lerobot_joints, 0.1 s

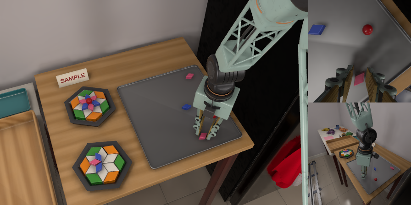R joints 11 38 122 0 20 37, 658 -116 34, 0 0 -100, -74 -67 0, 29. Torso joints 149. Camera 184 319 1026, 53 -25 -81, -38 -92 4
{"j1.pos": 10.5, "j2.pos": 38.2, "j3.pos": 122.1, "j4.pos": 0.3, "j5.pos": 19.6, "j6.pos": 37.3, "grip.pos": 17, "t1.pos": 148.9}

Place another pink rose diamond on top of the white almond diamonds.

{"j1.pos": 10.6, "j2.pos": 38.1, "j3.pos": 122.1, "j4.pos": 0.3, "j5.pos": 19.7, "j6.pos": 37.3, "grip.pos": 9, "t1.pos": 148.9}
